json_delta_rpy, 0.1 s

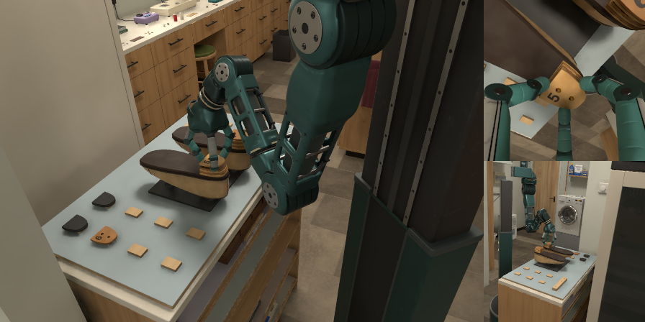R 193 -332 147, 0 0 -100, -78 63 0, 45, tips 0 -31 151, 27 16 152, -27 15 152. Base. Camera 351 427 664, -24 -79 -57, -94 33 -5

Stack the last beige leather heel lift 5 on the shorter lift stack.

{"arm": {"position": {"x": 0.0, "y": 0.0, "z": -0.9}, "grip": 0.20}}
